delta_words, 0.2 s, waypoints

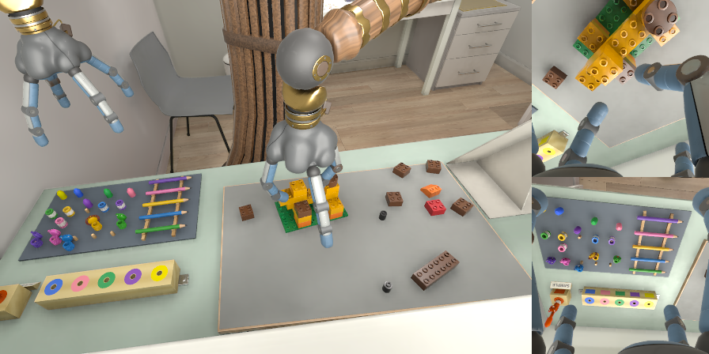R -438 325 567, 0 100 0, 83 0 -56, 195, tips 0 -110 179, 109 0 179, 0 109 179, -109 0 179. L 36 460 409, -2 100 0, 97 2 26, 54, tips 0 37 178, 137 0 165, 0 -37 178, -135 0 166. Base. Camera 595, -6 71 70, 100 9 0

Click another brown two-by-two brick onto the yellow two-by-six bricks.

R right 0 L left 30 up 20 away 8 tipaway 0 open 1t500501500i509500493m500500501r491500492 B500500500
